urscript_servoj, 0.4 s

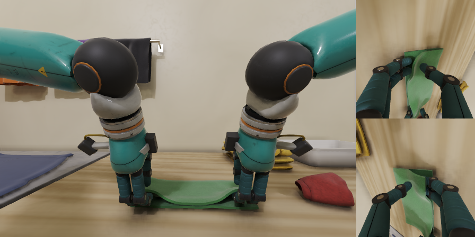R joints 124 58 -100 127 56 -71 -73, 510 -88 815, 52 3 -85, -85 2 -52, 15, tips 0 -17 145, 12 16 147, -12 16 146. L joints 111 62 -85 134 -127 82 104, 483 107 815, 52 -3 -85, 85 2 52, 16, tips 0 17 145, 12 -16 147, -12 -16 146. Torso joints 361. Base. Head 6 0. Camera 182 9 956, 100 10 0, 10 -100 0
servoj([2.1644, 1.0166, -1.7397, 2.2204, 0.9763, -1.2442, -1.2810]) # right
rq_move(224) # right
set_thumb([0.000, -0.017, 0.145]) # right
set_index([0.012, 0.016, 0.147]) # right
set_middle([-0.012, 0.016, 0.146]) # right
servoj([1.9324, 1.0824, -1.4886, 2.3386, -2.2198, 1.4350, 1.8096]) # left
rq_move(223) # left
set_thumb([0.000, 0.017, 0.145]) # left
set_index([0.012, -0.016, 0.147]) # left
set_middle([-0.012, -0.016, 0.146]) # left
set_torso([0.361])
set_base([0.000, 0.000, 0.0000])
set_head([0.0984, 0.0004])

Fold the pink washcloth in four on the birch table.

servoj([2.1781, 1.0268, -1.7219, 2.2722, 1.0579, -1.2658, -1.2768]) # right
rq_move(225) # right
set_index([0.012, 0.016, 0.146]) # right
servoj([1.9344, 1.0911, -1.4633, 2.3660, -2.1395, 1.4404, 1.8121]) # left
set_thumb([0.000, 0.018, 0.145]) # left
set_index([0.012, -0.017, 0.147]) # left
set_middle([-0.012, -0.015, 0.146]) # left
